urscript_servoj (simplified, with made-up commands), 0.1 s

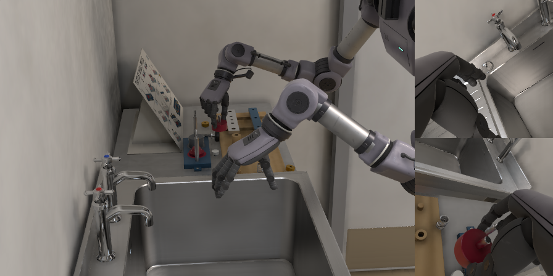R joints 20 23 92 52 -86 -47, 538 -325 138, 1 1 -100, 61 79 1, 31, tips 14 14 124, 23 74 126, 5 45 63, -12 43 56, -28 40 51. L joints 17 40 115 37 -89 16, 520 425 293, 0 0 -100, -100 0 0, 96, tips 15 12 123, 26 -105 124, 5 -106 125, -16 -106 122, -40 -102 103. Torso joints 588. Base. Camera 634 1608 923, -3 -92 -40, -100 4 -3
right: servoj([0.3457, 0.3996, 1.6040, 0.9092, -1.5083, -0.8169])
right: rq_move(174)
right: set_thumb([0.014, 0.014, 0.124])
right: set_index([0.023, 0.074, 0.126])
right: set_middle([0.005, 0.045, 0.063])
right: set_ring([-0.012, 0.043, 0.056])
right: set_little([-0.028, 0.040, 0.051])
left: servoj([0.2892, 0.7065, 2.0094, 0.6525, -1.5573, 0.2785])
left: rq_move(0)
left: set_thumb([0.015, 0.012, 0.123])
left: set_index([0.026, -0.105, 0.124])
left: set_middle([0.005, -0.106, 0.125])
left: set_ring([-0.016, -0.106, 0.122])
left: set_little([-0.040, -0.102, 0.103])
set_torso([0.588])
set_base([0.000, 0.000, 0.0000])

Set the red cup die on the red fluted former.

right: servoj([0.5302, 0.3516, 1.3929, 0.8556, -1.5293, -0.8934])
right: rq_move(215)
right: set_thumb([0.016, 0.030, 0.122])
right: set_index([0.022, 0.057, 0.122])
right: set_ring([-0.012, 0.042, 0.056])
right: set_little([-0.027, 0.040, 0.051])
left: servoj([0.2894, 0.7073, 2.0089, 0.6548, -1.5569, 0.2793])
set_base([0.000, 0.000, 0.0001])
